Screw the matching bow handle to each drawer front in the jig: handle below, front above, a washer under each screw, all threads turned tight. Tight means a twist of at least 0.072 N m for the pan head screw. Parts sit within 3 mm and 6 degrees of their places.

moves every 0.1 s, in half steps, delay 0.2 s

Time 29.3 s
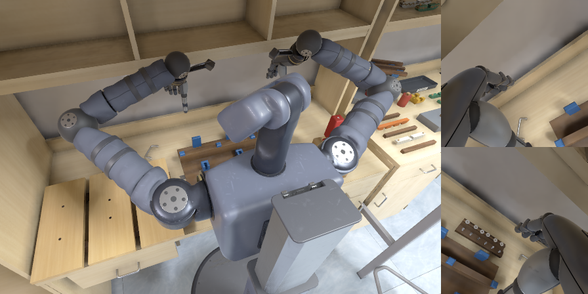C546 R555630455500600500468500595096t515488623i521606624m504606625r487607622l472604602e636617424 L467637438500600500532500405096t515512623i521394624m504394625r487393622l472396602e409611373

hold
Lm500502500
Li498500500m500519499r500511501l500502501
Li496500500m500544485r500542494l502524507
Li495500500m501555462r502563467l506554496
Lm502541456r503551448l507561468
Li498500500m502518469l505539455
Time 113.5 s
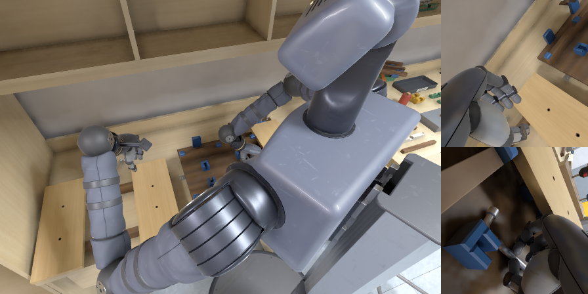C546 R538714424514594469591500541000t518537605i519557607m507544566r490541558l479540553e570622442 L437649375500600500496500400031t515476625i521430625m504430625r488430622l473428609e447652292

R483448493500504500500t500503499r500501499l500501499
R466460488500508500500t501505498i501495497m500501499r500501499
R451478484498512499500t501506497i501494496r500502499
R440494483498512499500t501507496i501493495
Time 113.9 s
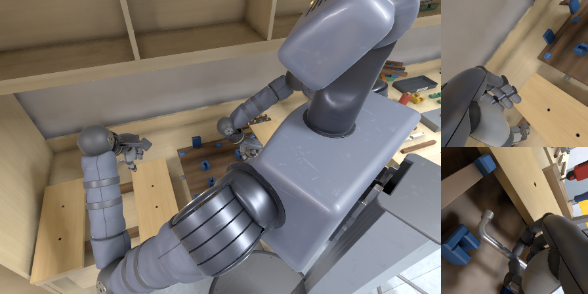C546 R536704423513594469592500540000t517536606i519557608m507545563r490542557l478541551e571617444 L437649375500600500496500400031t515476625i521430625m504430625r488430622l473428609e447651292

R445506482500508500500t501508496i502492495
R453510482500506500500t501509495i502491494
R474506488
Rt501510495i502490494
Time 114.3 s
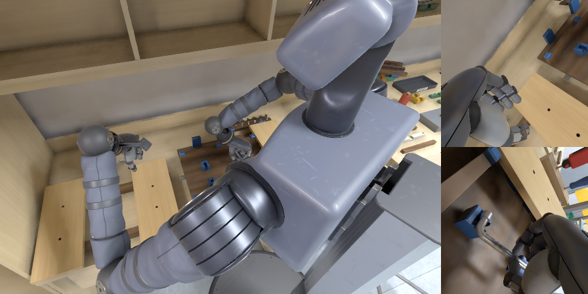C546 R524703419511594468594500533000t518536606i519557608m507545563r490543556l478542551e563619442 L437649375500600500496500400031t515476625i521430625m504430625r488430622l473428609e447651292

R500500500
hold
R500502500
R498516499t500508496
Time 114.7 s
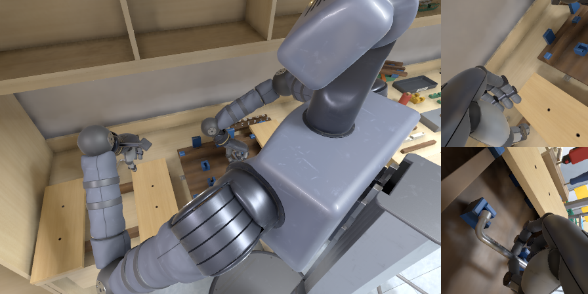C546 R522703419511594467595500532000t518537606i521557608m507545563r490543556l478542551e560620441 L437649375500600500496500400031t515476625i521430625m504430625r488430622l473428609e447651292

R498528501502498501500
R498532501i499491495
R498530499i499492496
R500528500i500493496
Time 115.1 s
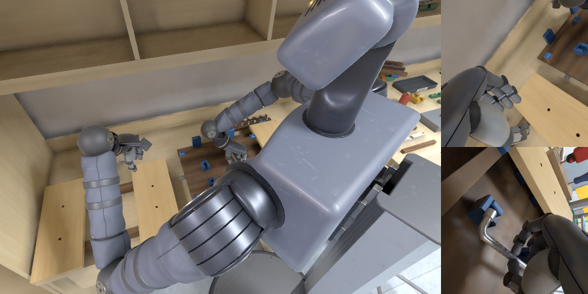C546 R522708419511594468594500533000t518536607i520556607m507545563r490543556l478542551e558622439 L437649375500600500496500400031t515476625i521430625m504430625r488430622l473428609e447651292

R502526501
R502520501
R502516501i501496499
R502516501t500502500i500499501m500500502r500499502l500499501
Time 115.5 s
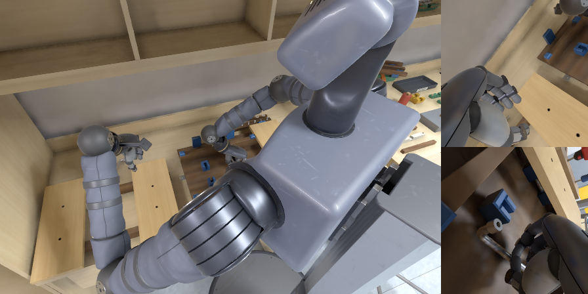C546 R522713419511594468594500533000t518541604i520552604m507545563r490543556l478542551e557624438 L437649375500600500496500400031t515476625i521430625m504430625r488430622l473428609e447651292

Rt500496502i499504503m500500504r500499503l500499503
Rt500492503i498508504m500497509r500498508l501497506
Rt500491504i498509505m500499506r500499505l501498507
Rt500491505i498510506
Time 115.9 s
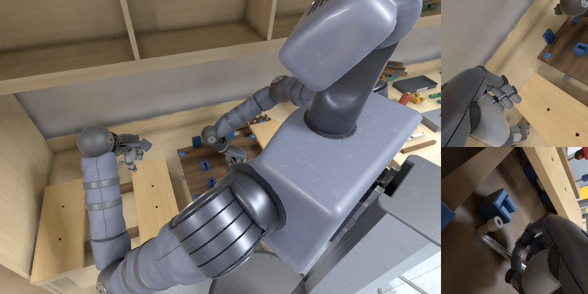C546 R522713419511594469594500533000t517539603i520553603m507544567r490542560l478540554e557625437 L437649374500600500496500400031t515476625i521430625m504430625r488430622l473428609e447651292

Rt500497502i498508505m500500502r500500502
Rt500500501i499503502m500500502
Rm500500502r500500502
Rm499500502r500500502
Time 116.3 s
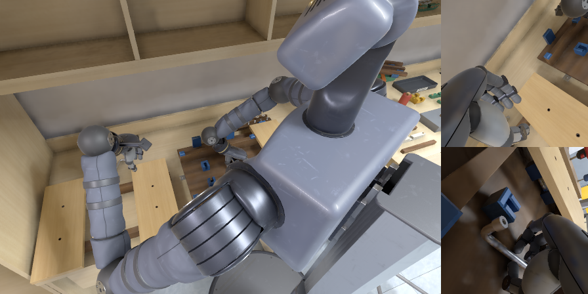C546 R522714419511594468594500533004t517533606i518561607m507543572r490541564l479539559e557625437 L437649375500600500496500400031t515476625i521430625m504430625r488430622l473428609e447652292

Rm499500502
Rt500504500i500497501r500499501
Ri500496501
Rt500504500i500495501
Rt500498500i500495500
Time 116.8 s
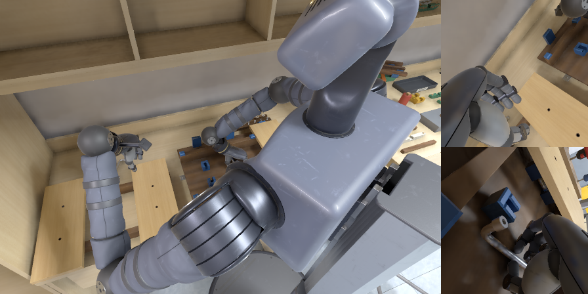C546 R522714419511594468594500533001t517536607i518559608m506543574r490540566l479539559e557625437 L437649375500600500496500400031t515476625i521430625m504430625r488430622l473428609e447651292

Rt500498499i500499499
Rt501502498i501497498m500501499r500500499l500501499
Rt501506496i501495497m500500497r500500497l501500497
Rt501507497i501494497l501500497
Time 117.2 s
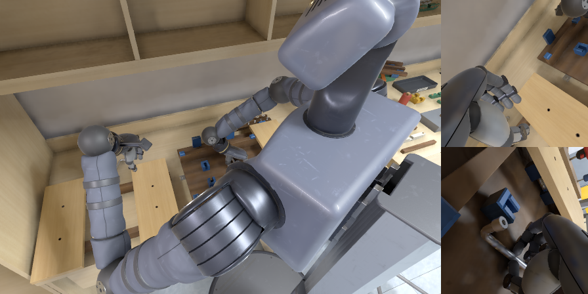C546 R522714419511594468594500533000t517535606i519557607m506543574r490540566l479539559e557625437 L437649375500600500496500400031t515476625i521430625m504430625r488430622l473428609e447651292

R498500499i501493497m500500497r500500497l501501497
R501490498499502498500m500500497r500500497l500500498
R501478498500502494500m500500497l500500498
R500466500501500488500i501494497m500500497r499500497l500500498
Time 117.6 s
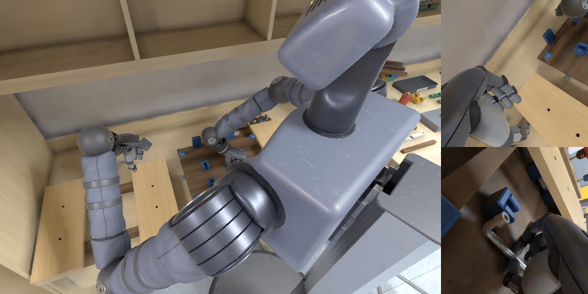C546 R522714419511594468594500533000t518536606i519557607m506543570r491540562l479540556e557625437 L437649375500600500496500400031t515476625i521430625m504430625r488430622l473428609e447651292

R502464499506500481500t500503499i501496499m500500497l500501498e467478499
R513466504510500474500m500500497r500501497e459472497
R524472509510500472500i501496498m500500497r500501498l500501498e464474496
R534484512507500475500t500505498i501496497m500501498e476480497
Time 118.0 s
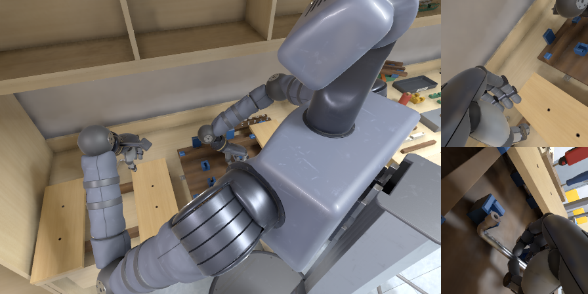C546 R523708419521593470594489532000t518536606i519556608m506543566r490540559l479540553e554623437 L437649375500600500496500400031t515476625i521430625m504430625r488430622l473428609e446652292

R538492513506500479500t500506497i500495497m500501498r500501499l500501499e490490499
R526496510504500487500t501507496r500501499l500501499e498498499
R512498503t503509495i501494497m500501499
Rt504510494r499501499
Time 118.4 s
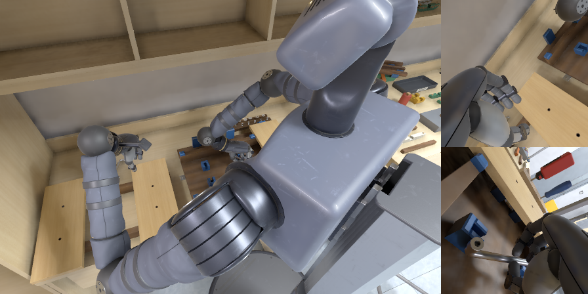C546 R531704421537590476590471531001t515534608i519556607m506544563r490541557l478541551e548619437 L437649375500600500496500400031t515476625i521430625m504430625r488430622l473428609e447651292

hold
R498498501r500501499
R492496500500502506500
R484492497499502510500
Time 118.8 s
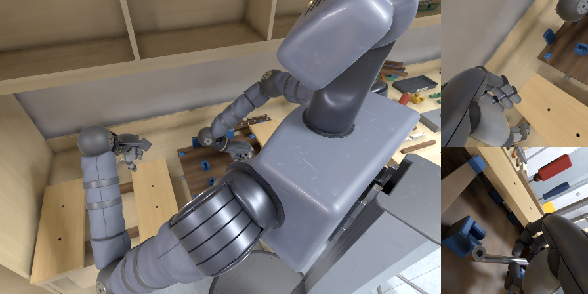C546 R531705421538589476590470531002t515533608i519556607m506545563r490542556l478542551e549619437 L437649375500600500496500400031t515476625i521430625m504430625r488430622l473428609e447651292

R485490496502500513500
R487490494508498517500
R493492496515498521500
R498492499519496522500
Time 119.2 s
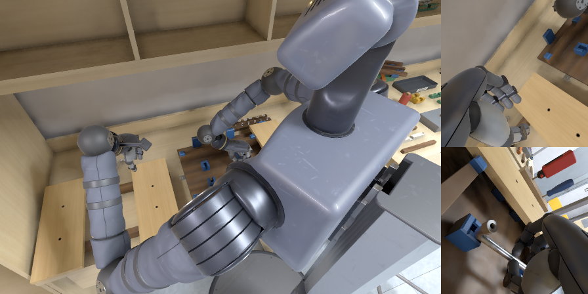C546 R528703421531592477592477531000t518535606i519556608m506545563r490543556l478542551e549617438 L437649375500600500496500400031t515476625i521430625m504430625r488430622l473428609e447651292

R502492499521496521500
R504492499521496521500
R504494501519496520500i501493496
R508498502518496518500t500504499i501496498
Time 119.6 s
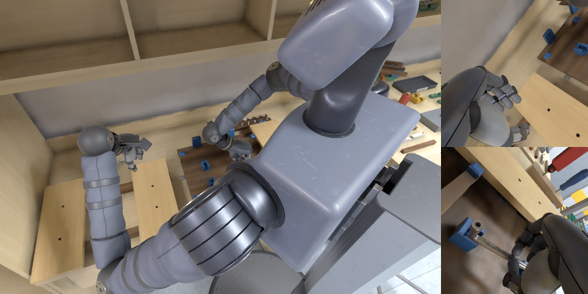C546 R527702421516598491594487531000t519539604i519554606m506545563r490543556l478542551e553613441 L437649375500600500496500400031t515476625i521430625m504430625r488430622l473428609e447651292

R513502504511498512500t499499503i500499502m500499511r500498510l501497509
R517504505505500506500t499501503
R512504503501500502500t499502502i499499501
R506502502t500501500m500500503
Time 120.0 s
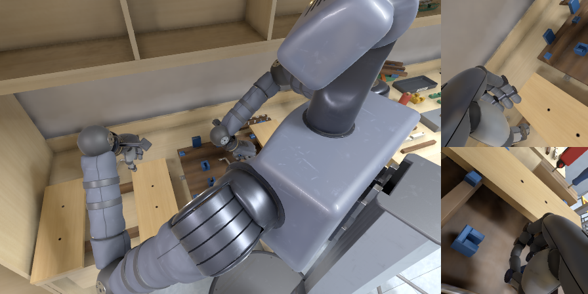C546 R529702422505600502595494532000t518540605i520552607m506544569r490541561l479539555e557611443 L437649375500600500496500400031t515476625i521430625m504430625r488430622l473428609e447651292

Rt500504497i500495497m500500499r500500499l500501499
Rt500502498i500497498m500500497r500500497l501500497
Rm500500497l501500497
R494500498500498500500t500501499
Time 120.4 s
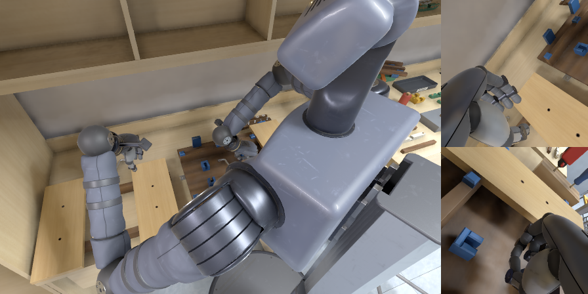C546 R530702422505600502595495532000t517541606i519552608m506544572r490541564l479539558e558611443 L437649375500600500496500400031t515476625i521430625m504430625r488430622l473428609e447651292

R477504493499492502500t500497500i500503499m500499500r499500500l500500501
R462508489499488504500t500492501i499510500m500500502r500500502
R453510484497486503500t500489502i498513501r500500502l500500502
R453510484497486503500t500490502m500500502r500500502
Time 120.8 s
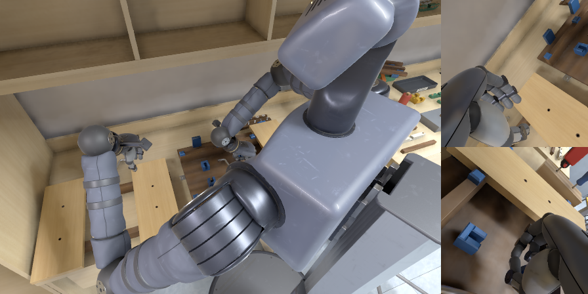C546 R527703422504600502593496536000t517539606i519553607m506543571r490540563l479539557e557611443 L437649375500600500496500400031t515476625i521430625m504430625r488430622l473428609e447651292

R454508487499486504500t500494501i499505500m500500502r500500502l500500501
R462506489499488504500t500498499l500500501
R477504493
R492502498499498502500
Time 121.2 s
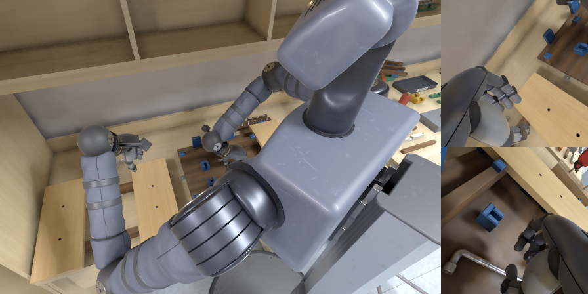C546 R517705419501600501589499545011t517528608i517565608m506543574r490540566l479539559e549613439 L437649375500600500496500400031t515476625i521430625m504430625r488430622l473428609e447651292

hold
hold
hold
hold
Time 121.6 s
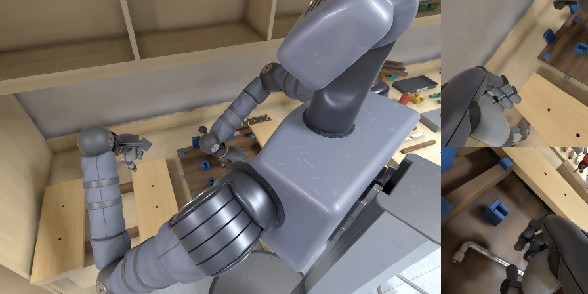C546 R515705418500600500588500547011t517528606i517566608m506543574r490540566l479539560e547613438 L437649375500600500496500400031t515476625i521430625m504430625r488430622l473428609e447651292

R502518499500498500500
R504536499500496500500
R504538499
R502530501
R502524501
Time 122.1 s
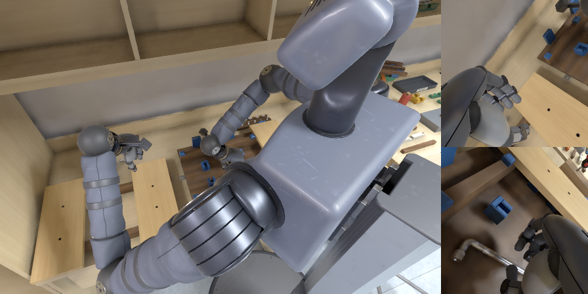C546 R515709418500600500588500548011t517528606i517566608m506543574r490540566l479539560e547615437 L437649375500600500496500400031t515476625i521430625m504430625r488430622l473428609e447651292

R500522500
R500514500
hold
hold
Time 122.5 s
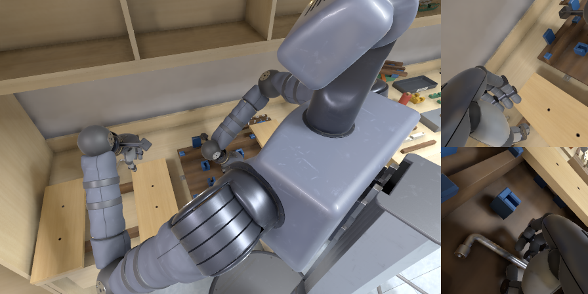C546 R515714418500600500588500548011t517528606i517566608m506543574r490540566l479539560e546619435 L437649375500600500496500400031t515476625i521430625m504430625r488430622l473428609e447651292

Rt500505500i500496501
hold
Ri500495500
Rt500502500i500495500
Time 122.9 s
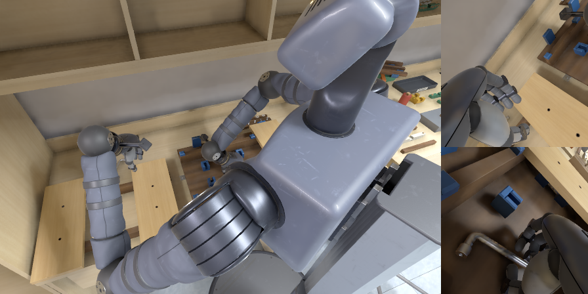C546 R516715418500600500588500548007t517531606i518563608m506543574r490540566l479539560e546619435 L437649375500600500496500400031t515476625i521430625m504430625r488430622l473428609e447651292

Ri500495500
Rt500502500i500495500
Rt500503500i500495500
Rt500503500i500495500
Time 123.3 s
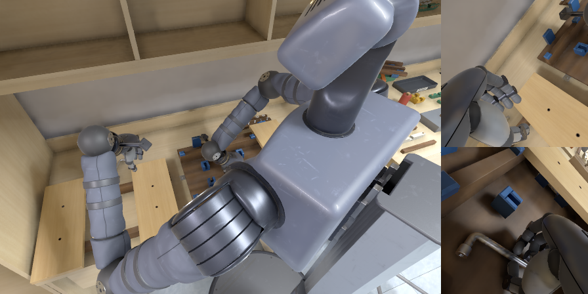C546 R516715418500600500588500548002t517534607i518558608m506543574r490540566l479539560e546619435 L437649375500600500496500400031t515476625i521430625m504430625r488430622l473428609e447651292

Rt500500499i500498499
Rt501504497i501495497m500500498r500500497l500501498
Rt502509494i502492494m500500497l501500497
Ri502492495m500500497r500500497l501500497
Rt501510495i502491495m500500497r500500497l501500497
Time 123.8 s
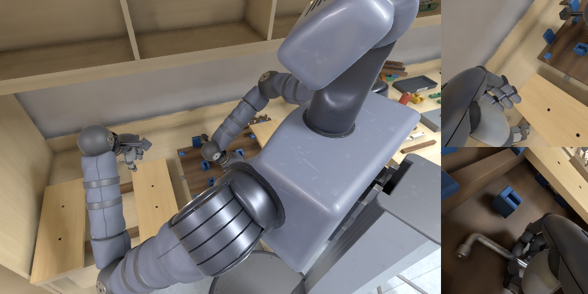C546 R515715418500600500588500548000t518535606i519555607m506543573r490540565l479539558e546619435 L437649375500600500496500400031t515476625i521430625m504430625r488430622l473428609e447651292

Rm500500497r500500497
Rm500500497r500500497l500500498
Ri500490495m500500497r500500497l500500498
Rm500500497l500500498
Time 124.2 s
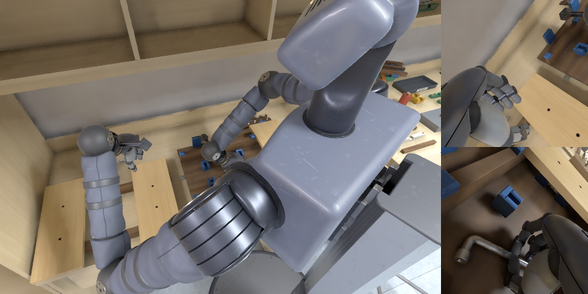C546 R515715418500600500588500548000t518536605i521555607m506543569r490540561l479539555e546619435 L437649375500600500496500400031t515476625i521430625m504430625r488430622l473428609e447651292

R500494500m500500497r500501497l500501498
R500484500
R500468500m500501498l500501499
R500452500m500501498r499501499l500501499
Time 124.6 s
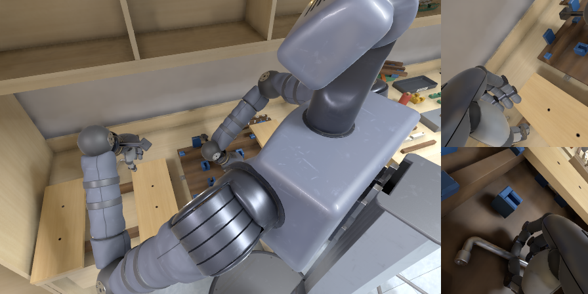C546 R515714418500600500588500548000t517536605i521555608m506543565r490541557l479540552e546618436 L437649375500600500496500400031t515476625i521430625m504430625r488430622l473428609e447651292

R510446503500502500500
R525450507498506499500
R542464514500510500500m500501499r500501499l500501499
R557484519500514500500
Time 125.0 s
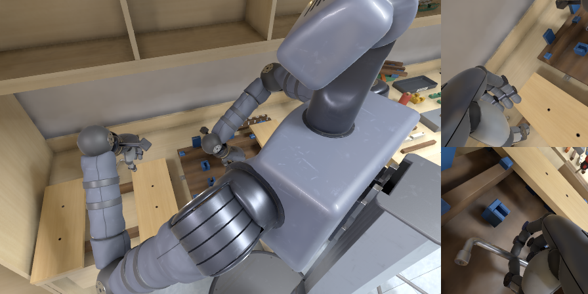C546 R518703419500600500589500546000t517536605i521555608m506544563r490542557l478541551e550612440 L437649375500600500496500400031t515476625i521430625m504430625r488430622l473428609e447651292

R569498520500518500500
R571502521500518500500
R563506520500514500500
R551512517
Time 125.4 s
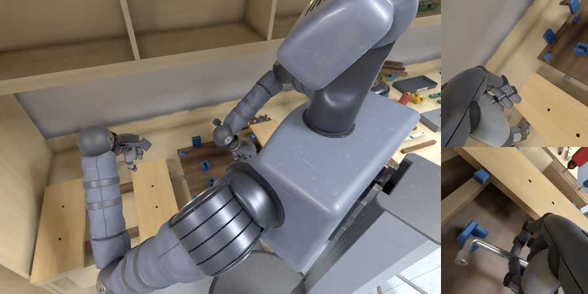C546 R529701422500600500593500537000t517536605i521555608m506545562r490542556l478542551e559610444 L437649375500600500496500400031t515476625i521430625m504430625r488430622l473428609e447651292

R536512511t502509496i500490494r500501500
R517506505
hold
R500498500500502500500
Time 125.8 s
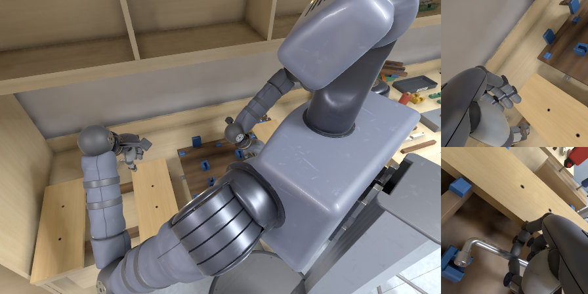C546 R539704425500600500594500533000t518536606i522554608m506545562r490543556l478542551e569609446 L437649375500600500496500400031t515476625i521430625m504430625r488430622l473428609e447651292

hold
hold
R498502499500508500500
R498504499501514498500t503508497i499492494
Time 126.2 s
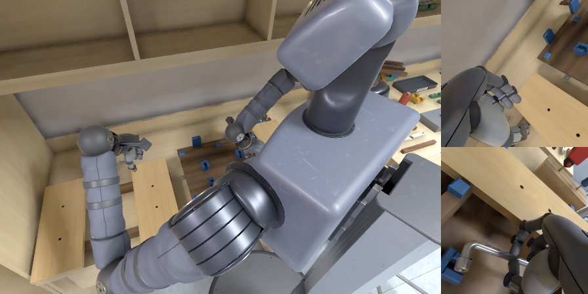C546 R539703425500600500595500532000t518536606i522554608m506545562r490543556l478542551e569609447 L437649375500600500496500400031t515476625i521430625m504430625r488430622l473428609e447651292

R498504499501510498500i498492494
R500502500500504500500t503507497
hold
Ri501494496
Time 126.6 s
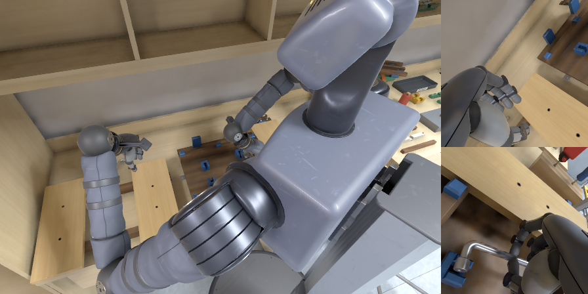C546 R539704426500600500597500526000t520535607i519554608m506545562r490543556l478542551e569610446 L437649375500600500496500400031t515476625i521430625m504430625r488430622l473428609e447651292

R501500498500498500500
R501502498500490500500t500507497
R501508498500482500500
R502514499500484500500
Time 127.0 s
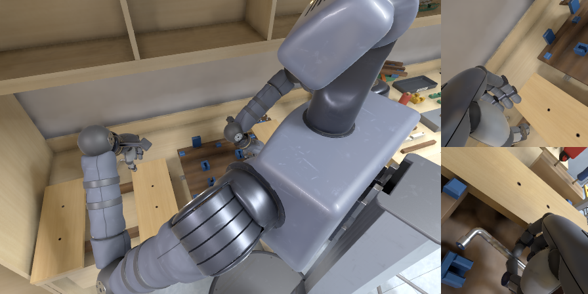C546 R539704425500600500596500527000t520535607i519555607m506545562r490543556l478542551e569610446 L437649375500600500496500400031t515476625i521430625m504430625r488430622l473428609e447651292

R502520499500490500500
R502524501
R499526502
R500524500
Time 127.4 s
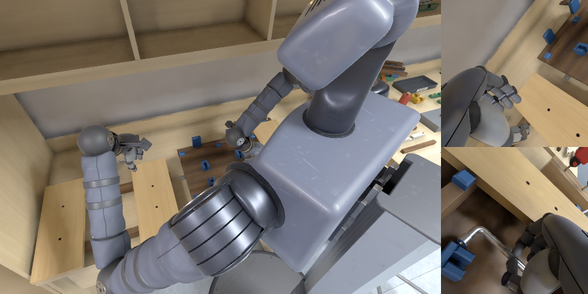C546 R539709425500600500593500536000t520536607i519555608m506545562r490543556l478542551e568612445 L437649375500600500496500400031t515476625i521430625m504430625r488430622l473428609e447651292

R500522500
R498520499t499505498
R496520499t499503499i501494497
R496514499t500501501i501497499
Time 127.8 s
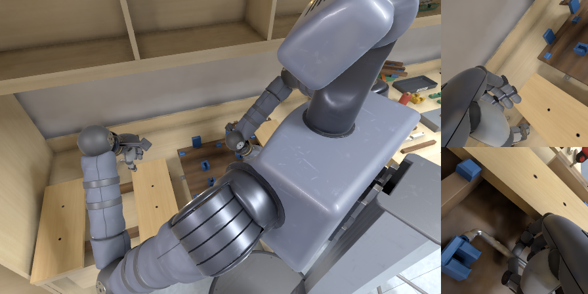C546 R539713425500600500593500536000t520537605i519556608m506545562r490543556l478542551e567614445 L437649375500600500496500400031t515476625i521430625m504430625r488430622l473428609e447651292

Rt500498501i500500499
Rt500497501i500501499
Rt500497500i500502499
Ri500502500
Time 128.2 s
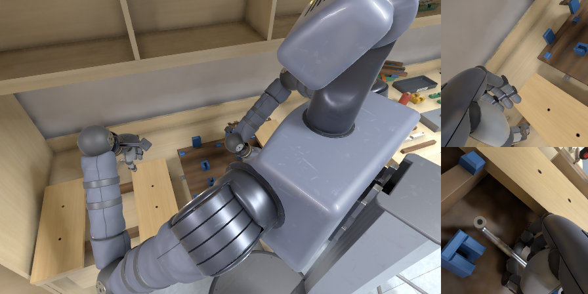C546 R539715425500600500593500536001t520535606i518557608m506545562r490543556l478542551e566616444 L437649375500600500496500400031t515476625i521430625m504430625r488430622l473428609e447651292

hold
hold
Rt500502500
hold
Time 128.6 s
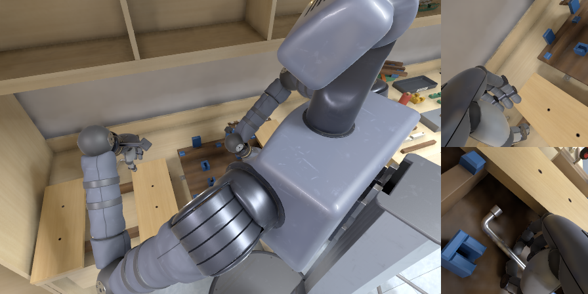C546 R539715425500600500593500536004t520533606i518559608m506545562r490543556l478542551e566616444 L437649375500600500496500400031t515476625i521430625m504430625r488430622l473428609e447651292

hold
R500500500500508500500
R500500500500516500500i499501500
R498500499500520500500
R498500499500522500500e500498500
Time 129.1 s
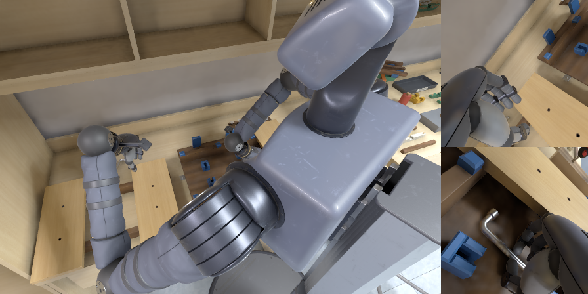C546 R539715425500600500595500533002t520535606i518559608m506545562r490543556l478542551e566616444 L437649375500600500496500400031t515476625i521430625m504430625r488430622l473428609e447651292

R500502500499522502500i500499500
R500502500499518502500
R500500500500510500500i500501500m500499502r500499501l500499501
Ri500502500
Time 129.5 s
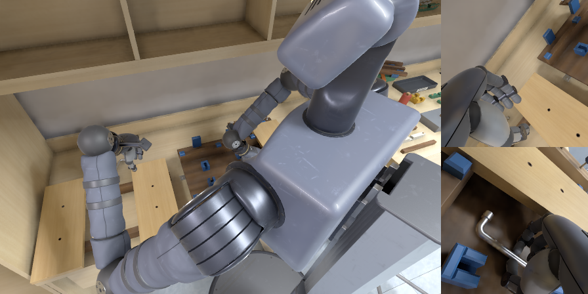C546 R538715425500600500598500518002t520535606i518559607m506545562r490543556l478542551e567616444 L437649375500600500496500400031t515476625i521430625m504430625r488430622l473428609e447651292

Ri500502500
Rt497503501i500496501m500499510r500498509l501498508
Rt497504501m500499510r500498509l501498508
Ri501495500
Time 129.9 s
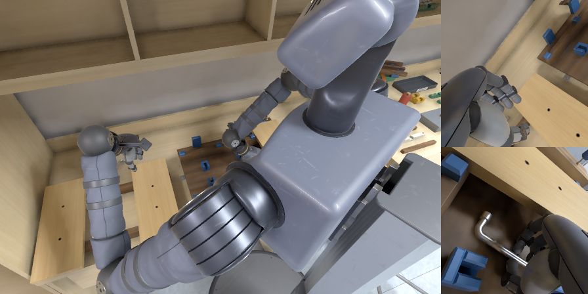C546 R538715425500600500599500515002t520535606i518561608m506544565r490542557l478541552e567617444 L437649375500600500496500400031t515476625i521430625m504430625r488430622l473428609e447651292

Rt500499499i501499499
Rt501502497i501496497m500500499r500500499l500500499
Rt501506496i501494496m500500497r500500497l501500497
Rt501507496i501493496
